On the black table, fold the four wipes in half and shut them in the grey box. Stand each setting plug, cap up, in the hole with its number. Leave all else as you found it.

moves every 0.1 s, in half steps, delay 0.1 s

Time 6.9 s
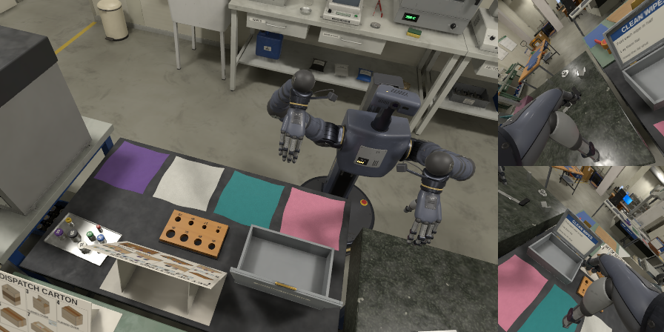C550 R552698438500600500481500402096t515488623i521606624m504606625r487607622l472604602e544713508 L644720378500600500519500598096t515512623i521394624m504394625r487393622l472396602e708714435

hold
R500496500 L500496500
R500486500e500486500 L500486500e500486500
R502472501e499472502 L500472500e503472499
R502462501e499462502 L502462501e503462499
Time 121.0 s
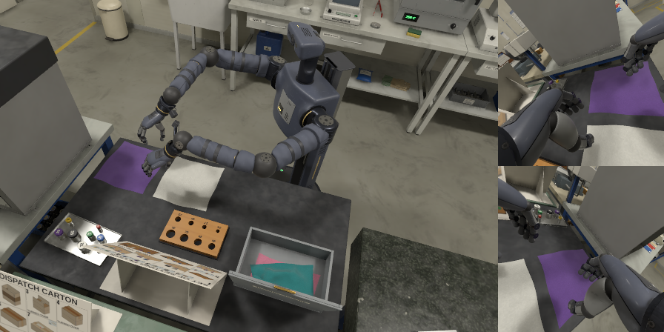C550 R411761499501599483407494463054t515512624i521582625m504581625r488582622l472584609e467711591 L423761461492599514597505522054t515488624i521419626m504419625r487418621l472416609e528723437

hold
R515500497502502501500t500501500i500499500 L509500496498508499500t500499500i500501500r500501500l500501500
R535500492504506500500i500499500r500499500l500499500 L518500490497516501500i500500499r500502500l500502500
R548502489504510500500t500507500i500496500m500498500 L525502485495522501500t500492500i500504500m500502500
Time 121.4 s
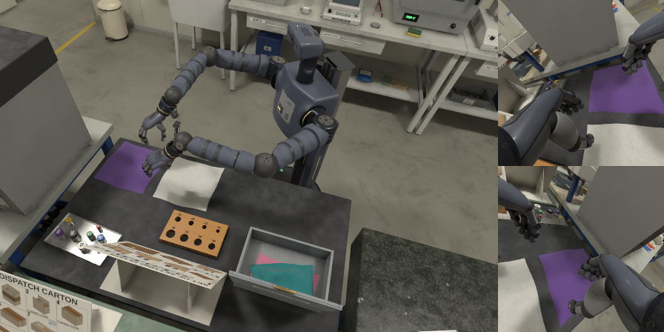C550 R413761499500599484407495464054t515513624i521581625m504581625r488582622l472584609e467711591 L424761460493599513598505518054t515487624i521419626m504419625r487418621l472417609e529723437

R557504485506510501500t500502500i500497500m500497500r500497500l500498500 L531504483495526501500t500498500i500502500m500503500r500502500l500502500
R564508486506512501500t501511499i500494500m500496500 L533508482496530500500t501489499i500507500m500503500
R564512486506514501500t500501500i500498500r500497500l500497500 L533512482494532499500t500501500i500502500m500503500r500502500l500502500
R561516487507514500500t500506500i500497500 L532516484494530499500t500495499i500503500m500501500r500502500
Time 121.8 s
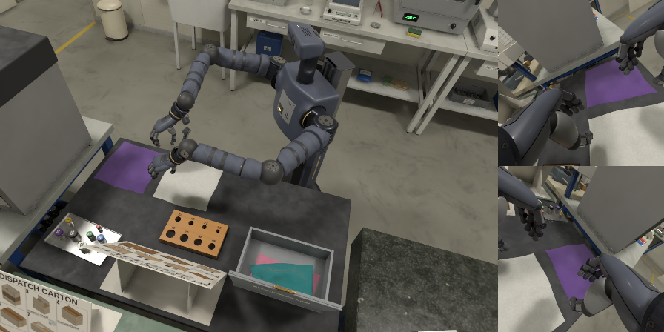C550 R426763496498599488404495472042t516520624i521576625m504578625r488579622l472581609e468708589 L431763456495599511600506497042t516480624i521424625m504422625r487420621l472419609e534725431

R558520488505512499500t499498500i501500500r500498500l500497500 L530518485496528500500t499503500i500499500m500502500r500503500l500502500
R554522487504512500500t500498500i501500500m500499500 L527524486496526500500
R551524488504512500500t500498500i500501500m499500500r500498500l500498500 L524524486496524500500t500501500i500501500m500503500r500503500l500502500
R548526489504512500500i499499500m500498500 L522528490496524500500t500494500i500504500m500501500
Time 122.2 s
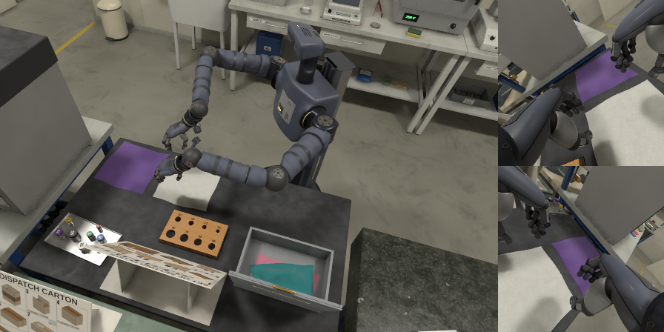C550 R438767494497600492402495482042t515519624i522576625m504577625r488577622l472578609e468706583 L437767453496600507597505476043t515482624i521424625m504424625r488423621l472421609e539729427

R545530490504512500500t500501500i499497500m500497500r500497500l500498500 L519528491497522501500t500498500i500503500m500502500r500502500l500502500
R541532489503512499500t501510499i500495500 L518530492497520501500t501489498i500506499m500503499l500502500
R538534490503512499500t500502500i500498500m500497500r500498500l500498500 L516534493498518499500t500501500i500501500m500503500r500502500l500502500e507510495
R535536492503512499500t500510498i500494499m500497499 L512536495498518499500t500495500i500503500m500501500l500502500e505514499
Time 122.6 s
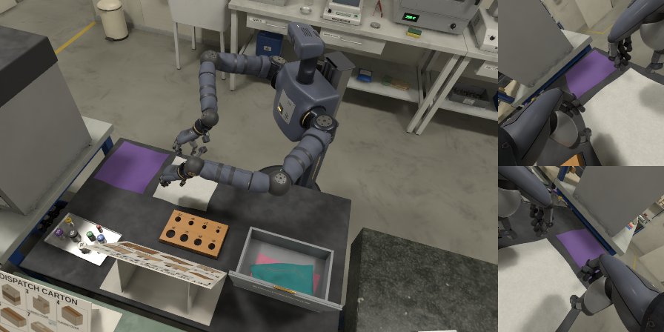C550 R448774491496600495401496491034t516524624i521572625m504574625r488574622l472576609e470707576 L441774451497600505592505460031t516474623i521429625m504427625r488426621l472424609e542733425

R530538492502512501500t499497500i500501500m500499500 L509538496500516500500t499505501i500498501m500500501e502520501
R526548492500512500500i500501500 L509548496500512500500
R520554493500510500500 L506556497500510500500i500498500
R515552497500508500500 L504550498500508500500
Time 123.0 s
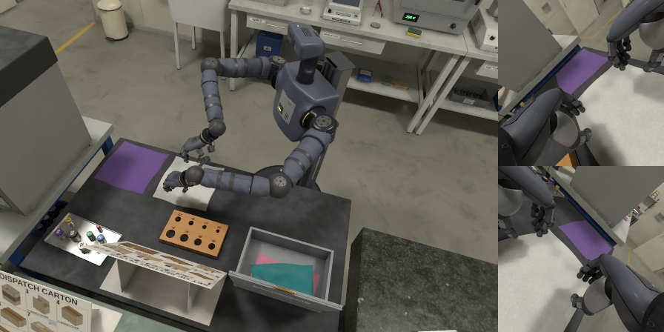C550 R454784490495600496400495500034t515523624i521572625m504572625r488573622l472575609e471712569 L444783450498600505587504450035t515478624i521428626m504427625r488427621l472425609e543737425

R510540499500506500500 L502540501500506500500
R505522499 L502522501
hold
hold
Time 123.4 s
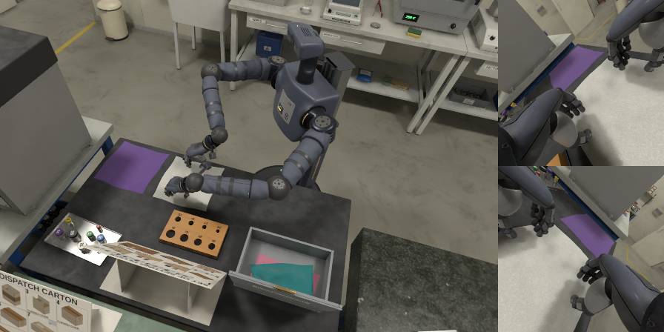C550 R456791489495600497400495503036t515522624i521572625m504573625r488573622l472575609e471717565 L444791450498600505585504447036t515479624i521428625m504427625r488427621l472425609e543742426

hold
R499504502 L500504500
R499510502 L500508500
R499512502 L499512502
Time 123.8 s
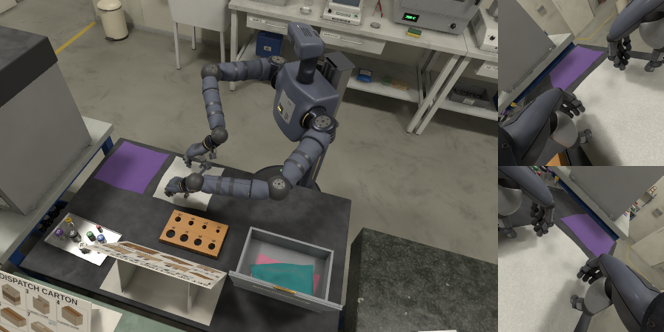C550 R456791489495600497400495503036t515522624i521572625m504573625r488573622l472575609e471717565 L444791450498600505585504447036t515479624i521428625m504427625r488427621l472425609e543742426

R498512499 L499512502
R498514499 L500514500
R499514502 L500514500
R499512502 L499512502
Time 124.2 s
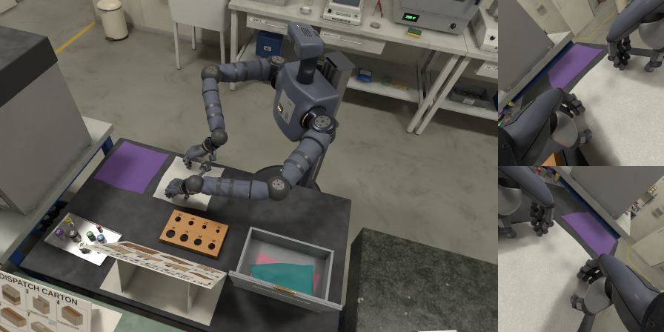C550 R456794489495600497400495503036t515522624i521572625m504573625r488573622l472575609e471719565 L444794450498600505585504447036t515479624i521428625m504427625r488427621l472425609e543744426

R499510502 L499510502
R500506500
Rt501500501
hold
Rt501499501
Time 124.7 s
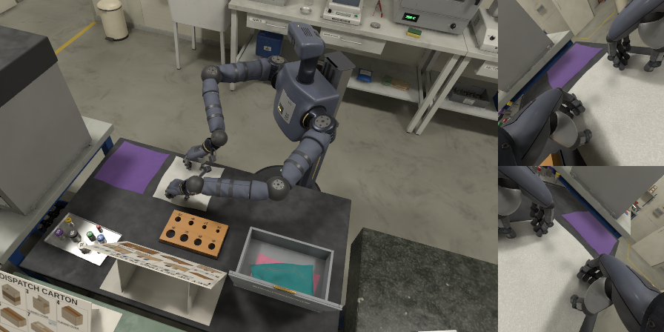C550 R455795489495600496400495503035t514522624i521572625m504573625r488573622l472575609e471720565 L444795450498600505585504447037t514479624i521428625m504427625r488427621l472425609e542745427

Rt501503500i500497500m500496500r500495500l501496500 Lt501496500i500504500m500505500r500504500l500504500
Rt500504500i500496500m500495500r500494500l501495500 Lt501495500i500505500r500505500
Ri500496500m500495500r500494500l500495500 Li500505500m500505500r500505500l500505500
Rt501505500i500496500m500495500r500494500l500495500 Lt501495500i500505500m500505500r500505500l500505500
Rt501505500i500496500m500495500r500494500l500495500 Li500505500m500505500r500505500l500506500
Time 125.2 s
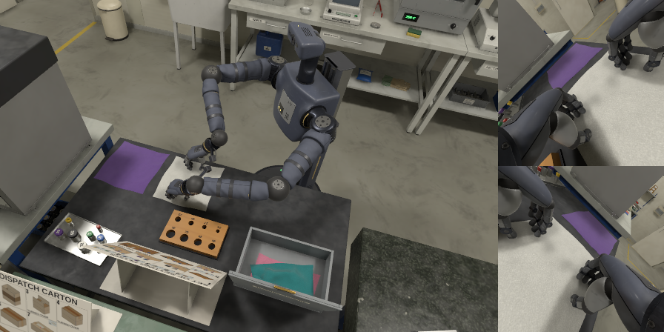C550 R456795489495600496400496503030t514523624i521568625m504568625r488568622l473571609e471720565 L444795450498600505585504447030t514478624i521432625m504432625r488432621l472429609e542744427

Rt501505500i500496500m500495500r500494500l500495500 Lt501495500i500505500m500505500r500505500l501506500
Rt501506500i500496500m500495500r500494500l500495500 Lt501494500i500505500m500506500r500505500l501506500
Rt501502499i500496500m500495500r500494500l500495500 Lt501493500i500505500m500505500r500505500l500506500
Rt501501499i500496500m500495500r500494500l500495500 Lt501498500i500505500m500506500r500505500l500506500
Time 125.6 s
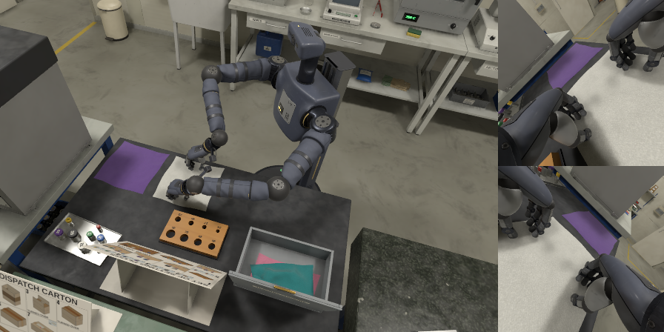C550 R456795489496600496400496503023t514524625i521564625m504562625r488560622l472564609e471720565 L444795450498600505585504447023t514477625i521438625m504439626r488438622l473437610e542744427

Ri500496500m500495500r500494499l500495500 Li500505500m500506500r500505500l500506500
Ri500496500m500495500r500494499l500495500 Li500505500m500506500r500505500l500506500
Ri500496500m500495500r500494500l500495500 Li500506500m500506500r500505500l500506500
Ri500495500m500495500l500495500 Li500506499m500506499r500505500l500506500
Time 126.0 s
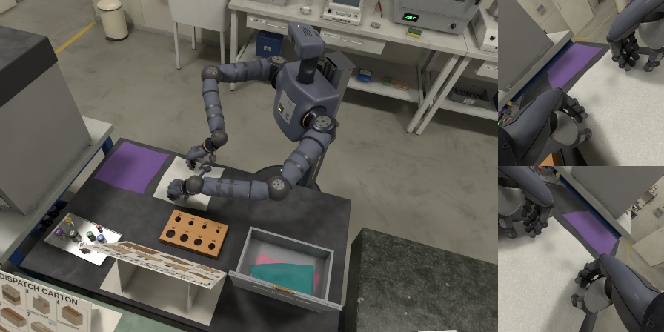C550 R456795489496600496400496503019t514523624i521559625m504556625r488553621l472558609e471720565 L444795450498600505585504447017t515477625i521444626m504446626r488444622l472444610e542744427

Ri500495500m500495500r500496500l500494500 Li500506499m500506499r500505500l500505500
Ri500495500m500495500l501494500 Li500505499r500505500
Ri500495500m500495500 Lt500492499i500501500m500499500r500504500
Ri500495499 Lt501480496i499505498m500502499
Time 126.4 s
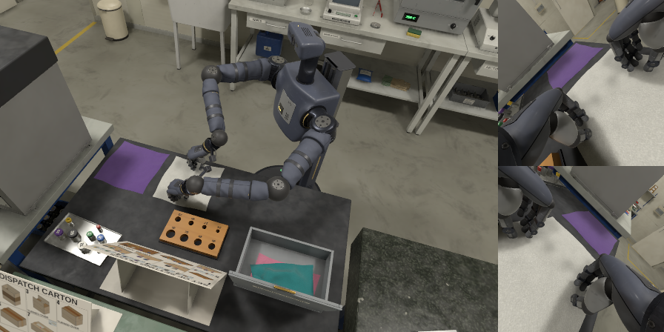C550 R456795489496600496400496503013t514523624i521553626m504550626r488548622l472551610e471720565 L444795450498600505585504447010t515477625i521451625m504453625r487450622l472451610e542744427

Rt501505500i500497499m500498499 Lt500492499i500502499m500501500
Rt502522495i499491496m501495497 Lt502480494i499507497m500505498
Rt504538486i498484492m501490494 Lt504467486i498514493m501509496
Rt506545477i498479488m501488493 Lt507457476i497519488m501511493
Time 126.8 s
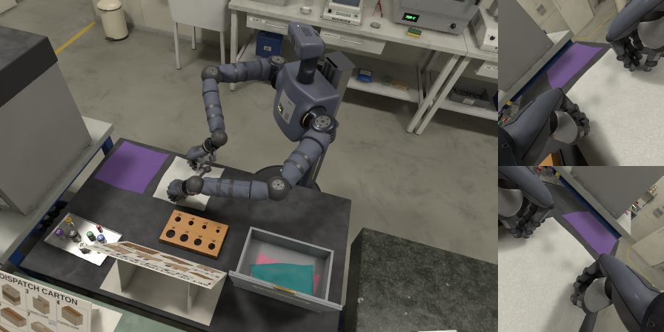C550 R456795489495600496400496503004t515528624i521547624m504546625r488547622l473549609e471720565 L444796450498600505585504447000t515467624i520457623m504455624r488453622l472451610e542745427

Rt505535480i498480489 Lt507460478m501509495
Lm502508495
Rt506532482i497478488 Lt507465479
Rt506533481i497477487 Lt507465479i496522487m501509494
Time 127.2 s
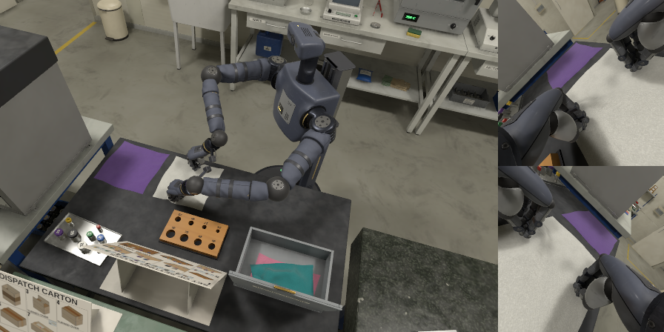C550 R456796489495600497400495503000t515541621i521547624m505542623r488547622l473549609e471720565 L444796450498600505585504447000t514458622i521454624m505457624r488453622l472451610e542745427

hold
Ri496476486
Rt506533480
R500500500
R500496500t506534480 L498496499
R498492499498502499500 L497492501501500498500
R498488499498502496500 L497488501499498497500
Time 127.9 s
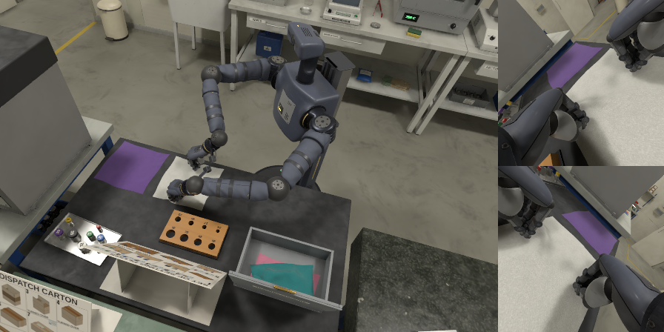C550 R456796489495600497400495503000t515542621i522547625m505542623r488547622l473549609e471720565 L444796450498600505585504447000t514457622i521454624m504456624r488453622l472451610e542745427

R499488502 L497488501499498497500
R499488502498502499500 L499488502500498496500
R500488500498502499500t505532481i497481489m500497496r500504500l500504500 L497488501t507468481i497519489m501505495r500496500l500498500
R498492499t504525486i498485492m499499497 Lt505475486i498514493m500503497l500496500
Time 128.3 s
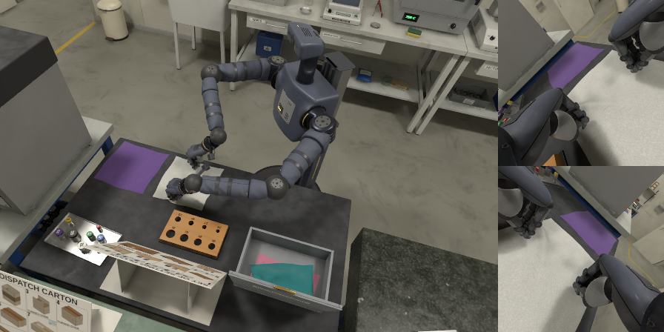C550 R455793489497600495400497505000t515543621i522547625m505542623r488547622l473549609e471719566 L443793450501600505586502448000t514457621i521454624m504456624r488453622l472451610e541743427

Rt502517491i499490495m499501499 L500498500t503483491i499509495m500501498r500497500
Rt501507496i500493497m500502501 Lt502491495i500506497m500499500
Rt500498499i500497499m500504502 Lt501500499i500501499m500497501
Rt499491502i498503501m500504502 Lt500508501i499497501m500497501
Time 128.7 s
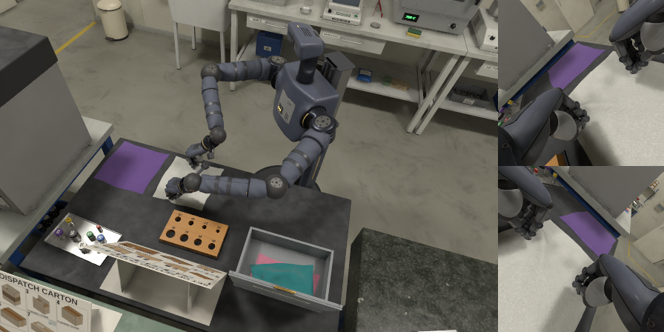C550 R455792489497600495400498505000t515545620i524548625m503546623r488551622l473553609e471718566 L443792450501600505586502449000t514455620i524453624m503453624r487449622l472447610e541742427

Rt499487503i500507502m499509503r499506501l498506501 Lt500512502i501493502m499492502r499494501l499494501
Rt500477504i501522504m499523504r499520502l497517502 Lt500523503i501478504m499477503r499480502l498483502
Rt500471502i501531502m500531501r500531500l499525502 Lt500530502i501471502m499470501r500471500l499473501
Rt501476500i500528499m501523499r501524499l501526499 Lt500525501i501471499m501472499r501478499l501475499
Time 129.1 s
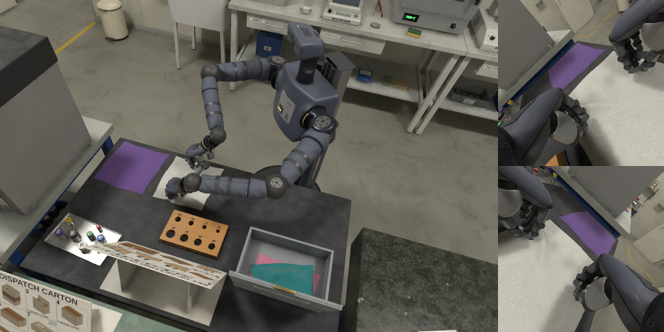C550 R455792489497600495400498505012t513531623i523557627m502558627r487558623l471560611e471718566 L443792450501600505586502449011t513468623i524443627m502442626r487442623l471440611e541742427

Ri498518497m501516498 Lt501514500i498482498
Rt501495500i498508498r500507499l502510498 Lr500492499l502491498
Lm501498500
hold
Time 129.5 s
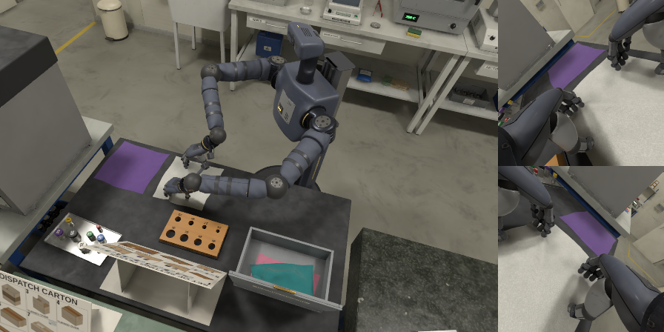C550 R455792489497600495400498505063t514507623i522586626m503584626r488583622l472586610e471718566 L443792450501600505586502449063t514492624i522415626m503415625r487419622l472415610e541742427

Rl500501499 Li499500499r500498500
Rt500501501i500499500m501500500l500500499 Lt501499501i499501499m500501500
hold
hold
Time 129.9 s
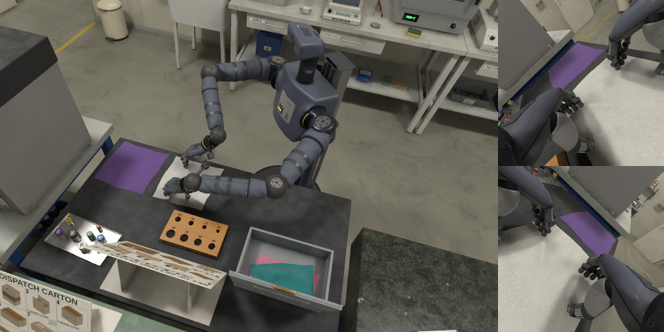C550 R455792489497600495400498505063t515507624i521586626m504585626r487586621l473588609e471718566 L443792450501600505586502449063t515493624i521415625m504414626r487414622l473413609e541742427

hold
R499500502l500500501 L495500501
L488502505
R497502501 L487502506
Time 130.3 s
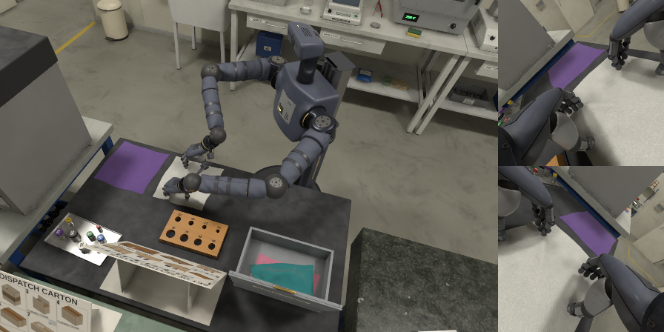C550 R455792489497600495400498505062t515508625i521585626m504585626r487586621l472589609e471718566 L442792450501600505586502449062t515492625i521415625m504415626r487414622l473413609e540743428

R497506501 L491504504
R499510502l500502499 L495508501
R502510501 L497512501
R500512500l500500499 L500512500
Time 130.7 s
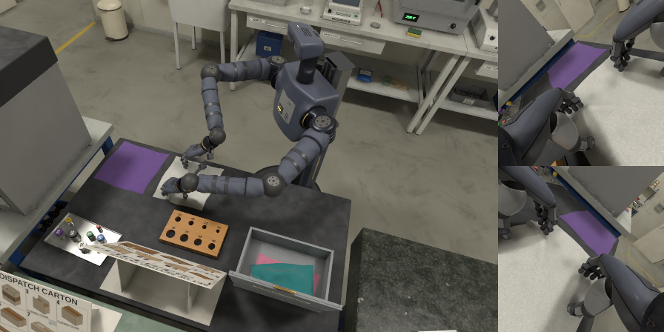C550 R455794490497600495400498505062t515508625i521585626m504585626r487586621l473589609e471719566 L440794451501600505586502449062t515492625i521415625m504415626r487414622l473413609e538743430

R500514500l500499500 L500512500
hold
hold
Rt501506499i499498499m500498499r500495500l500494500
Rt501515499i499493500m500495499
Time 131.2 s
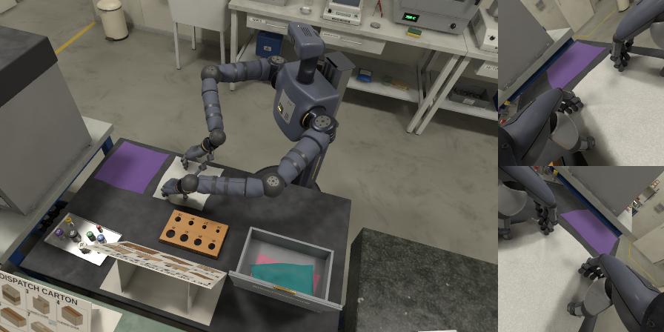C550 R455795490497600495400498505062t515508625i521585626m504585626r487586621l472588609e471720566 L440795451501600505586502449062t515492625i521415625m504415626r487414622l473413609e538744430

Rt501522497i499490499m500493499r500495500l500495500 Lt500496500i500505500m500504500r500504500l500504500
Ri500491499m500493499r500495500l500496500 Lm500505500r500505500l500505500
Ri500492499m500492500r500492500l500492500 Lt500496500i500505500m500505500r500505500
Rt499497502i501496501m500496501r500495500l500494500 Li500505500m500505500r500505500l500504500
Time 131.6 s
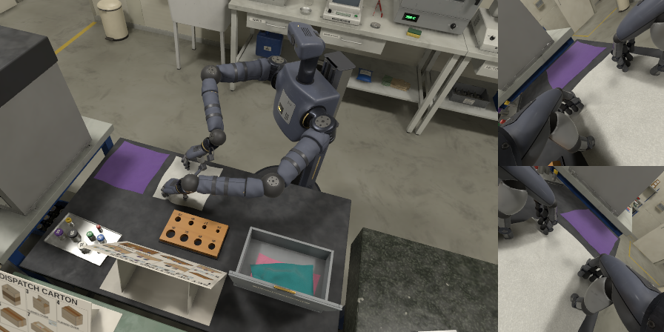C550 R455796490498600495400498505035t516527623i520576625m504578624r487580621l472581609e471720566 L440795451501600505586502449059t515491625i521419625m504417626r487417622l473416609e538744430

Rt499496503i500497501m500497501r500495500l500494500 Lt500495500i500505500m500506500r500505500l500504500
Rt499497502i500496500m500496500r500495500l500494500 Li500505500m500506500r500505500l500504500
Rt500501501i500494500m500495500r500495500 Lt500495500i500505500m500506500r500505500l500504500
Rt500503500i500495500m500495500r500495500l500495500 Lt500495500i500505500m500506500r500505500l500504500
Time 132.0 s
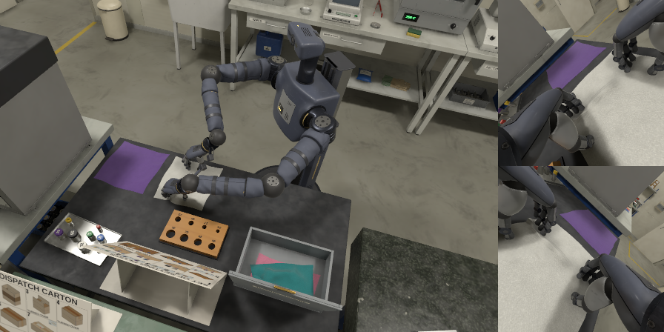C550 R455796490497600495400498505030t515527624i521570626m504573625r487572622l472573609e471720566 L440795451501600505586502449051t515489625i521424625m504422626r487423622l473421609e538744430

Rt500503500i500495500m500495500r500495500l500495500 Lt500495500i500505500m500506499r500505500l500504500
Rt500504500i500494500m500495500r500495500l500495500 Lt500495500i500505500m500506499r500505500l500504500
Ri500495500m500495500r500495500l500495500 Lt500494500i500505500m500506500r500505500l500504500
Rt500504500i500495500m500495500r500495500l500495500 L500504500t500494500i500505500m500505500r500505500l500505500
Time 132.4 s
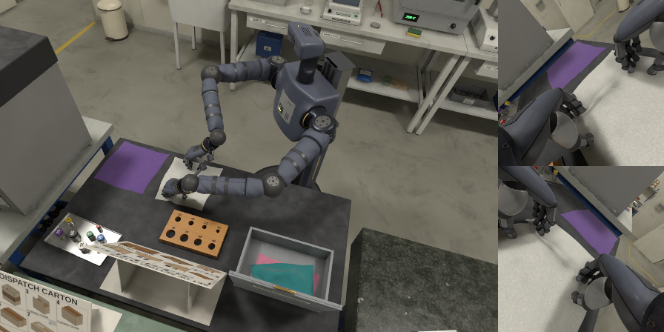C550 R455795489498600495400498505021t515529625i521564626m504567625r487566622l472566609e471720566 L440795451501600505586502449041t515485625i521430625m504429625r487429622l472426609e538744430

Rt500506500i500494500m500495500r500495500l500495500 Lt500494500i500505500m500505500r500505500l500505500
Ri500494500m500495500r500495500l500495500 Lt500493500i500505500m500506500r500505500l500505500
Rt500507499i500494500m500495500r500495500l500495500 Lt500492499i500505500m500505500r500505500l500505500
Rt500509499i500494500m500495500r500495500l500495500 Lt500491499i500505500m500505500r500505500l500505500
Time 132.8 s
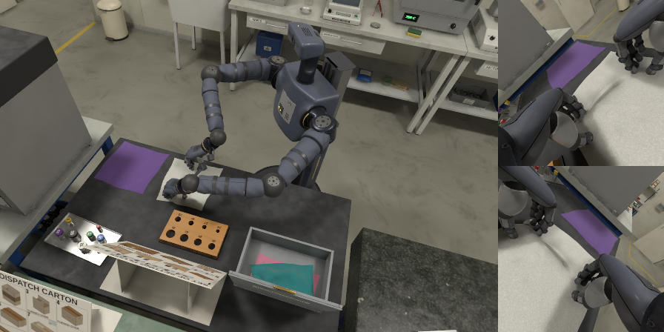C550 R455795489498600495400498505013t515531625i521557626m504561625r487560622l472560609e471720566 L441795451501600505586502449033t515484625i521436625m504435625r487435622l472432609e538744430

Ri500493499m500495500r500495500l501495500 Lt500491500i500506500m500506500r500506500l500506500
Rt500503499i500492498m500495500r500495500l501495500 Lt500493500i500506500m500506500r500506500l500506500
Rm500495500r500495500l500495500 Lt500493500i500506500m500506500r500506500l500506500
Rm500495500r500495500l500495500 Lt500492499i500506499m500507499r500506500l500506500
